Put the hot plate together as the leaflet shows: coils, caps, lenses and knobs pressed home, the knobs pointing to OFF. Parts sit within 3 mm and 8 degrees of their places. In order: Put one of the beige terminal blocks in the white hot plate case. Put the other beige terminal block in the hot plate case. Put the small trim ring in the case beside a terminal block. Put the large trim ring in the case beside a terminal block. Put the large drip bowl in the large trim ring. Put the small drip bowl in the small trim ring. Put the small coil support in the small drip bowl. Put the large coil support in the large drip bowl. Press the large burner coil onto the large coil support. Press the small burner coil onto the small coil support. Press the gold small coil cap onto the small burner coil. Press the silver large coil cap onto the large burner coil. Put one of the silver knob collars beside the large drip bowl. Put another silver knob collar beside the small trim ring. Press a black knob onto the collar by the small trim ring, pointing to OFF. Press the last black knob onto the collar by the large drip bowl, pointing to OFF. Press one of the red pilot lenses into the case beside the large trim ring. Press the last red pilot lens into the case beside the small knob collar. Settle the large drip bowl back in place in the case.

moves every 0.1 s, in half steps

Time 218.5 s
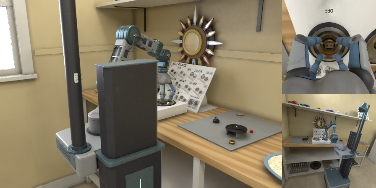C515 R534607618500600500515500599070t500455657i544500657m500544657r455500657e487512573

R500482500r498500500
hold
R500500500
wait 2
B501500500
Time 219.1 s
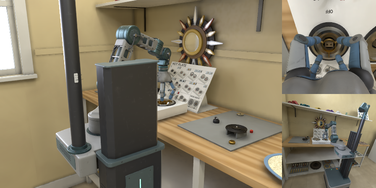C515 R534605618499600500515501599072t500454657i545500657m500546657r455500657e487512572

B506500500
B514500500
R498500502 B522500500
B530500501
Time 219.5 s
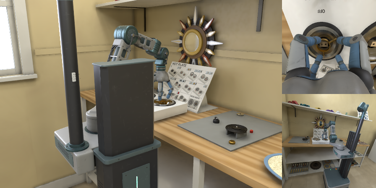C515 R530605624499600500515500599072t500454657i545500657m500546657r455500657e484512577

B536500501
B543500501
B549500500
B554500501
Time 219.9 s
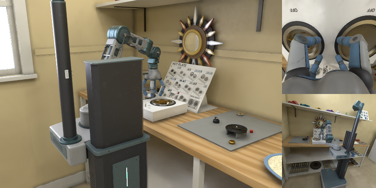C515 R519605641499600500515500599072t500454657i545500657m500546657r455500657e473512592

B558500501
B563500501
B566500501
B568500501
